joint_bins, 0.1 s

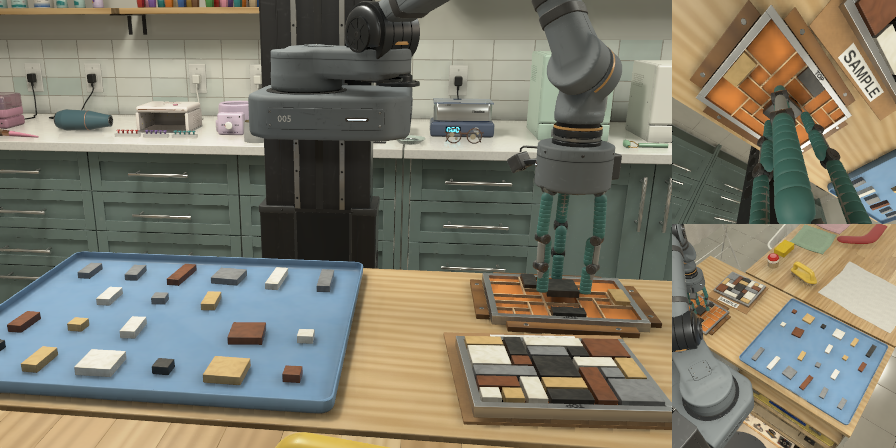R joints -67 22 53 97 -9 35 -53, 399 428 42, 0 0 -100, 100 0 0, 52. Torso joints 859. Base. Camera 1324 215 406, -95 -12 -30, -12 99 0

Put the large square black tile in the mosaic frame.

128 128 129 128 128 127 128 86 128 128 128 128
